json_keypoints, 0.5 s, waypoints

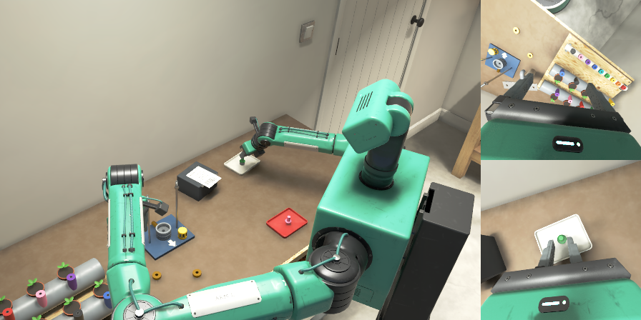R 606 -600 67, 49 -27 -83, -48 -87 0, 26. L 585 240 351, 0 0 -100, 0 100 0, 110. Base. Camera 14 989 1346, 28 -74 -61, -91 -41 7
{"right": {"points": [547.1, -567.4, 166.4, 617.3, -580.0, 67.2, 594.9, -620.5, 67.3]}, "left": {"points": [584.9, 240.0, 470.8, 584.6, 305.1, 350.8, 584.6, 175.1, 350.7]}, "base": [0.0, 0.0, 0.000]}

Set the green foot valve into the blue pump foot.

{"right": {"points": [560.4, -574.8, 145.2, 630.8, -587.7, 46.1, 608.4, -628.2, 46.2]}, "left": {"points": [584.4, 240.8, 470.7, 584.3, 305.8, 350.7, 584.3, 175.8, 350.8]}}
